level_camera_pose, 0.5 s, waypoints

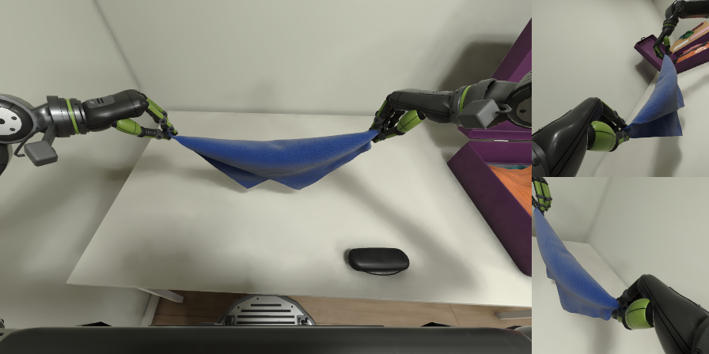R 241 287 342, -23 96 17, -45 -26 85, 0, tips 15 41 125, 21 52 126, 2 47 125, -13 47 122, -27 49 109. L -219 288 351, 42 85 31, -67 52 -53, 0, tips 17 -41 125, 22 -56 127, 4 -42 123, -12 -47 122, -28 -49 109. Base. Head 0 52. Camera 585, 0 79 62, 100 0 0
R560572336477596517455474585000t500500500i500500500m500500500r500500500l500500500 L445572338542585531433552447000t500500500i500500500m500500500r500500500l500500500 B500500500 E500500

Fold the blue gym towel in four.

R560576333t505540477i497474487m503491495 L445577335t504460477i497527487m501506496r500499500 E499500
